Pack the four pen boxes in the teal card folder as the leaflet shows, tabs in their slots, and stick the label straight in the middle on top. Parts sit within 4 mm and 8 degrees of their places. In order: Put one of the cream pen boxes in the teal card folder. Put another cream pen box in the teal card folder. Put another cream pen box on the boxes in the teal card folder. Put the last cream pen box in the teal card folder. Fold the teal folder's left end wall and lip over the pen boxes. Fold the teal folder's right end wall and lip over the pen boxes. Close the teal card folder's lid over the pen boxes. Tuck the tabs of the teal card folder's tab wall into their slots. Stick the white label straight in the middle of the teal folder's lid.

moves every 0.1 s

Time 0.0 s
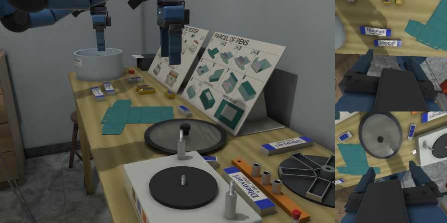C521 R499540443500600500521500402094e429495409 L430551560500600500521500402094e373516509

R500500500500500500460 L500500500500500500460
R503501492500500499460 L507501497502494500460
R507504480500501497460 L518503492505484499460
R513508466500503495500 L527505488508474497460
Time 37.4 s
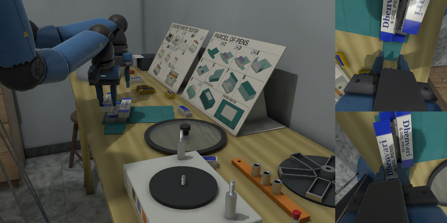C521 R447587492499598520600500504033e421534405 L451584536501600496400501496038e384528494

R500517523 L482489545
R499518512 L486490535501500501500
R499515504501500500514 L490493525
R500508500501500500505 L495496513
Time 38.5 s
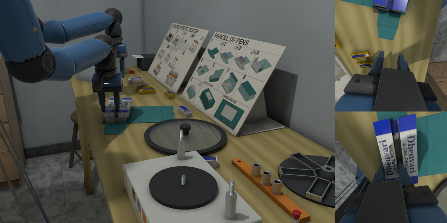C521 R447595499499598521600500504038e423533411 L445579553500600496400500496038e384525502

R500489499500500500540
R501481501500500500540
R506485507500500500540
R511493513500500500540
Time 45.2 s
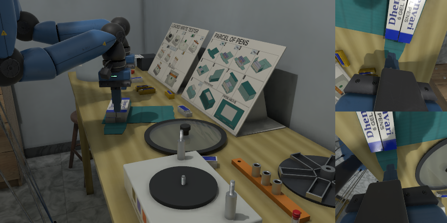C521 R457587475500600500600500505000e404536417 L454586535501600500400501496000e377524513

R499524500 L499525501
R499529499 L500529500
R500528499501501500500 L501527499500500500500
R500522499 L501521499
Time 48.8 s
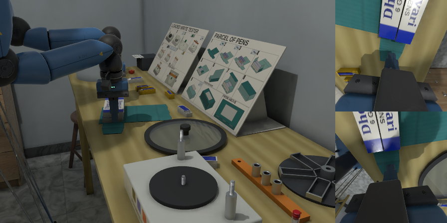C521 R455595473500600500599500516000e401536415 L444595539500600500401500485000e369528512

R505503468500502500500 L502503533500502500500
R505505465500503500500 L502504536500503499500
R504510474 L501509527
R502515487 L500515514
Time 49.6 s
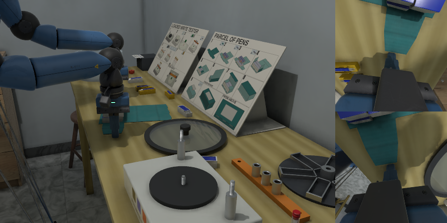C521 R457602461500600500599500513000e395535411 L445602552500600500401500487000e375524519

R499501505
L500501497
R500498503 L500499497
R500495503 L500496498
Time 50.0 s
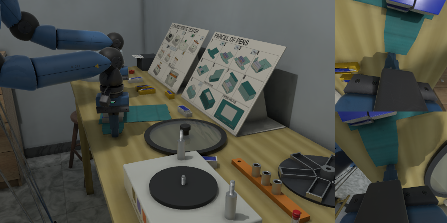C521 R456602461500600499599500513000e395535411 L445602552500600501401500487000e374524519

R501495500 L500495500
R501498497 L499498502
R500502497 L499502502
R500505499 L500505501
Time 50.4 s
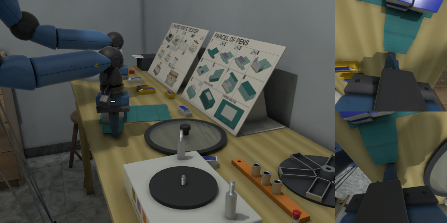C521 R457602461500600500599500513000e395535411 L445602552500600500401500487000e374524519

R500504503 L501504498
R499501505 L501501495
R499498505 L500498495
R500495503 L500495496
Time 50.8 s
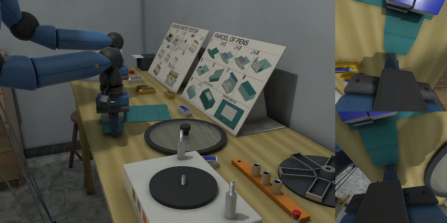C521 R456602461500600499599500513000e395535411 L445601552500600501401500487000e374524519

R500491504 L500493495
R500489505 L500491495
R500488506 L500490493
R500488507 L500489492
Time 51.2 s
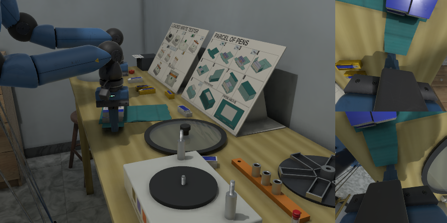C521 R456597463500600499599500513000e396535411 L445597550500600501401500487000e373525518

R499486509 L501486491
R499484510 L501484491
R499483511 L501484489
R498484513 L501485487
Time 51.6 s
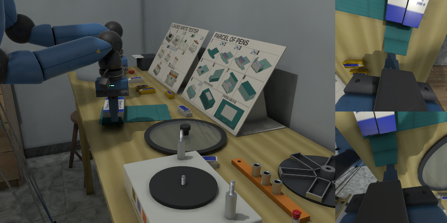C521 R456590467500600500599500513000e398535412 L446590546500600500401500487000e372526516

R498486515 L502486485
R497489517500500500500 L502488483
R497491520 L503491481
R497494521 L503495479
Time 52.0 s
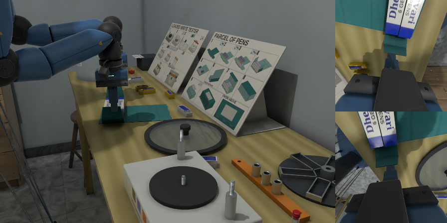C521 R455586475500600499599500513000e402536415 L447586538500600501401501487000e371527513

R498500520 L502500479
R498505518 L502505482
R498507517 L503507484
R498508515 L502508485
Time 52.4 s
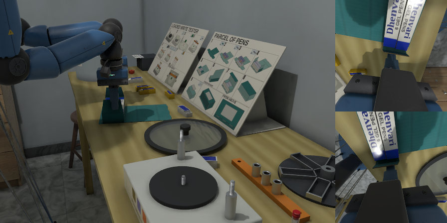C521 R454588483500600499599500513000e406536420 L448588530500600500401500487000e370528510

R498508513 L502508487
R498507512 L502507488
R499506509 L501506490
R499506506 L500506493
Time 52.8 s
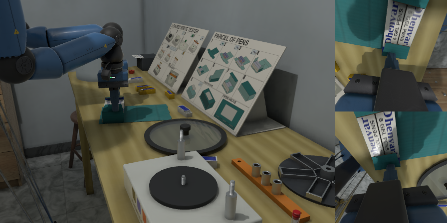C521 R453591488500600499599500513000e408536422 L449591525500600500401500487000e370528508

L500505497
hold
hold
R500500500499500506500 L498496499494490498500
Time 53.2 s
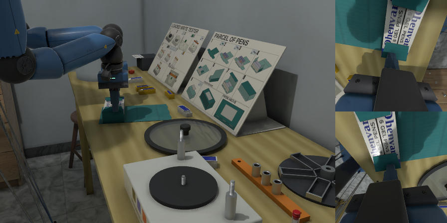C521 R453591488499600499599501513000e408536423 L448591525501600499401501485000e370528508

R501500501499500512500 L496493498488479496500
R501499501498500513500 L495495497485472493500
R501499500498500512500 L496497496483467490500
R500500500499500507500 L496497496483464488500
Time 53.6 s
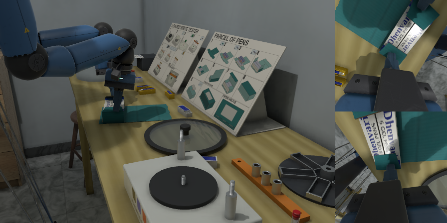C521 R453591488480598497597520513000e413536428 L447589523518596479418503442000e362531509

R500500500 L497497496484463487500
R500500499500500500500 L497497494487463484500
L498498493490463481500
L498498493493464480500
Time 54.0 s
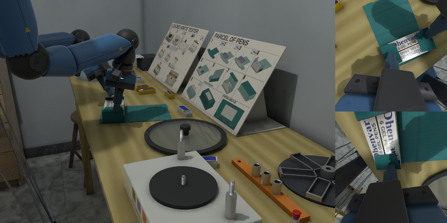C521 R453591488479598497597521513000e414535429 L446588521554583483464504407000e342536503

R500500500 L498498494494464480500
L497498496495467482500
L497498496496472484538
L499497493498483489500
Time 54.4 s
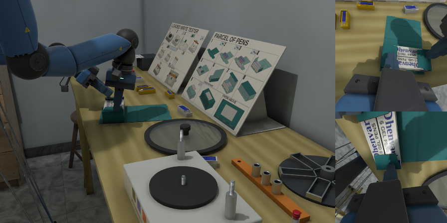C521 R453591488480598497597521513000e414535429 L444587519575566508510500401000e324536498

L500499489500494495540
L501500488500499499540
L501500488500500500540
L501500488500501500540
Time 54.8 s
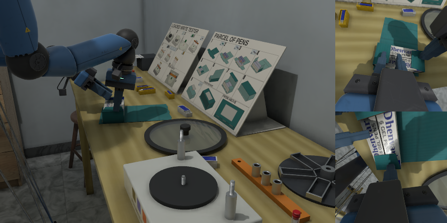C521 R453591488480598497597521513000e414535429 L445587514576564510513500401035e322535498

L501500488500501500540
L501500488500500500540
L501500488500500500537
L501500489
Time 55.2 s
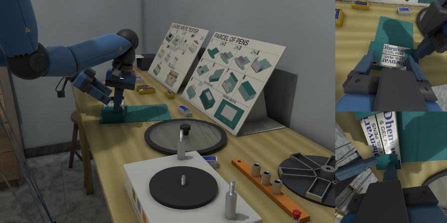C521 R453591488480598497597521513000e414535429 L445587508576564510513500401092e321535499

L501501489
L500506492
L500512497
R504493501500500498500 L500510500
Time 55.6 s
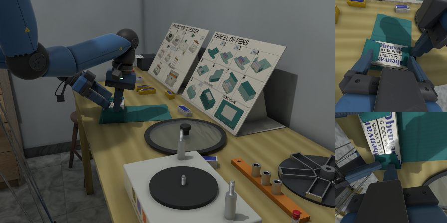C521 R454591488480598497597520513000e414535429 L446589506577563509512500401094e322535500

R510485502500500496500
R523487509501500494500
R538495518501500493500
R548500525501500492500
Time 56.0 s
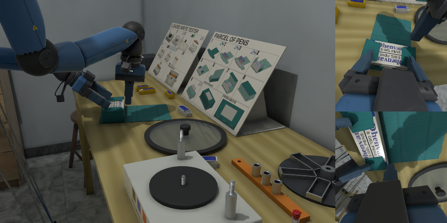C521 R466586494489599498599511513000e418534434 L445589506577563510512500401094e322535500

R552503527501500491500 L500505501
R551506527501500492500
R550509527501500494500
R547513526
